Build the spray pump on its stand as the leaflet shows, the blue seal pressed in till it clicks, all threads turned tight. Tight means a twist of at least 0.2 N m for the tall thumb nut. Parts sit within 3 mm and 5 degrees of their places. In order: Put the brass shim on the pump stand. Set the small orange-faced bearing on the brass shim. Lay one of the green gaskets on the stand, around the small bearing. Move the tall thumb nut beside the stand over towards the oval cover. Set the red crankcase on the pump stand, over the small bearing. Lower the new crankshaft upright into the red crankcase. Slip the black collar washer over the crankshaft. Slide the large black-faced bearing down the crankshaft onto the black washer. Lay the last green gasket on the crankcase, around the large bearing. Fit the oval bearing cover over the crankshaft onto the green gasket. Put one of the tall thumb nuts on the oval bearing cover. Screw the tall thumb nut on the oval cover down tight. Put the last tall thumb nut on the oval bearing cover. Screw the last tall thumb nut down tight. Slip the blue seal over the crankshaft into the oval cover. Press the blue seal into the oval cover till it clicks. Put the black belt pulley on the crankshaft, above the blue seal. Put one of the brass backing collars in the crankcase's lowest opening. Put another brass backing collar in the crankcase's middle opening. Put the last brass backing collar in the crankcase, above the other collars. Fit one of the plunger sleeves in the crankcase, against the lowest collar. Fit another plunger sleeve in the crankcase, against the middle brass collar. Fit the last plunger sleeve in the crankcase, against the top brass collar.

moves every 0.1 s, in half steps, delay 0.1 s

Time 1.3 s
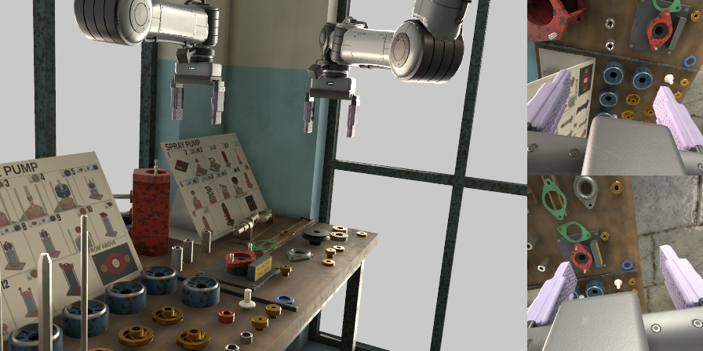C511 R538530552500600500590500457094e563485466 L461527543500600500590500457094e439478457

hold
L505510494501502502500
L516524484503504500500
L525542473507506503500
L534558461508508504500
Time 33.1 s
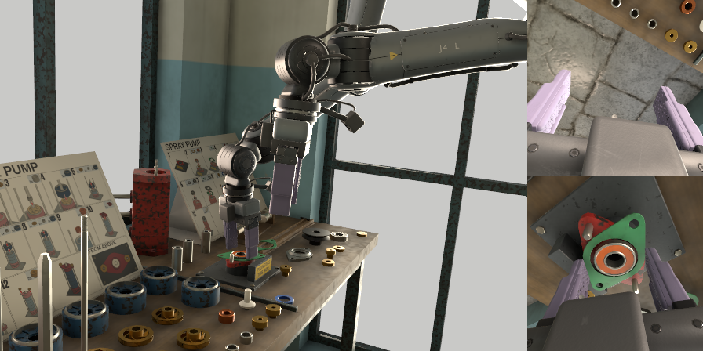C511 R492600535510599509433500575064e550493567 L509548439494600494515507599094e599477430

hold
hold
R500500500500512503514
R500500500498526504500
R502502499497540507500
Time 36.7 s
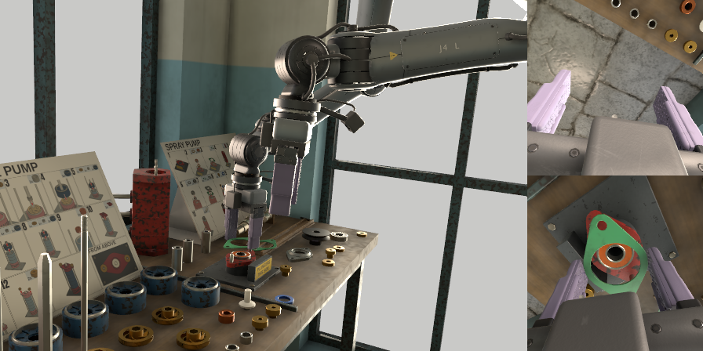C511 R491594535498600499427500568069e560494574 L509548439494600494515507599094e599477430

R500498500498470501500
R501500502498482501500
R500502500500490500500
R499504498
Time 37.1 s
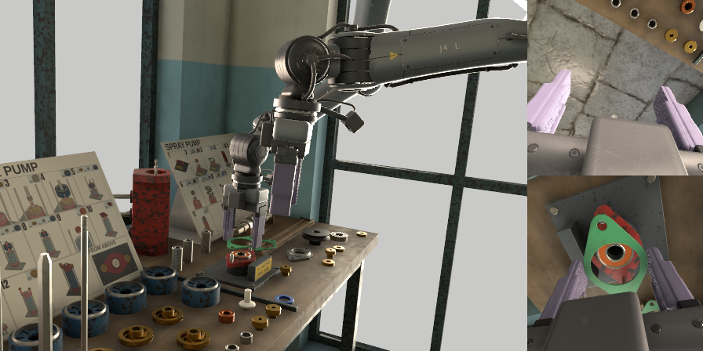C511 R491595535498600498414500551069e557493577 L509548439494600494515507599094e599477430

R499504498
hold
hold
hold
R500510500
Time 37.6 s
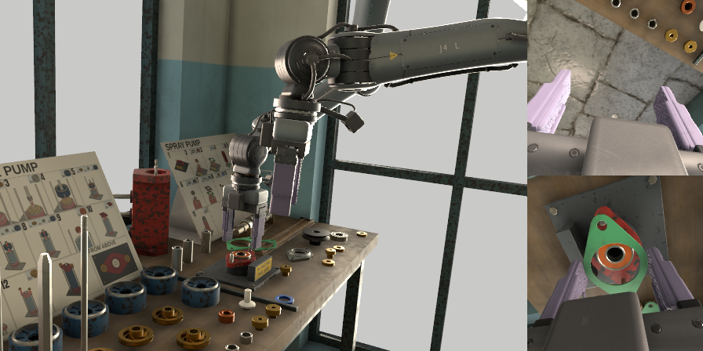C511 R491595535498600498414500551069e557493577 L509548439494600494515507599094e599477430

R500520500
R500522500
R501520502
R501518502
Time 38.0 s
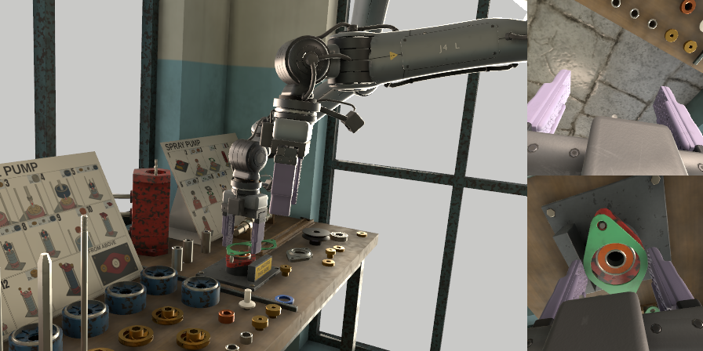C511 R491598535499600498414500551069e555493576 L509548439494600494515507599094e599477430

R500518500
hold
hold
R500500500
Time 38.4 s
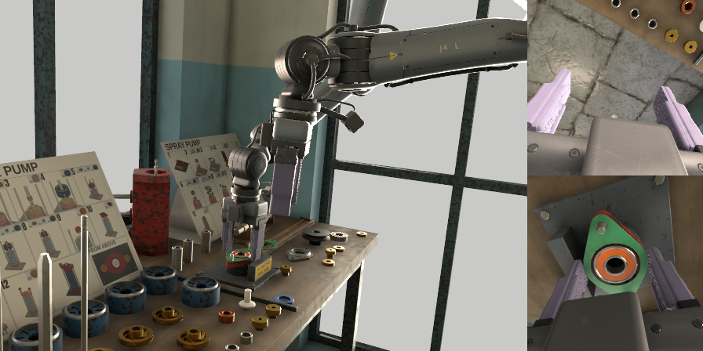C511 R491602535499600498414500551069e553493575 L509548439494600494515507599094e599477430

hold
R500500500499502498511
hold
R499500498500500500500
hold
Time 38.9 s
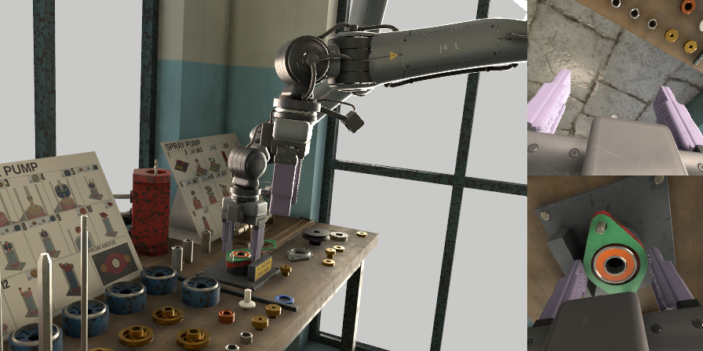C511 R491602535499600497415501552069e553493574 L509548439494600494515507599094e599477430

hold
hold
R500496500
R500476500
R501458502500496500460
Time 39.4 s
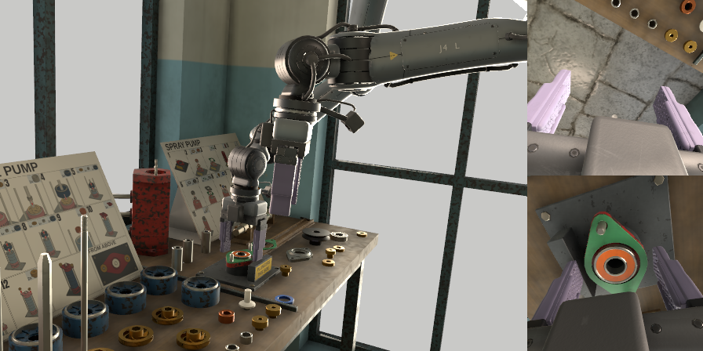C511 R491602535499600498414500552080e553493574 L509548439494600494515507599094e599477430

R507462500498482497460
R513472501494468492460
R522476499490452490500
R530476501488442489500
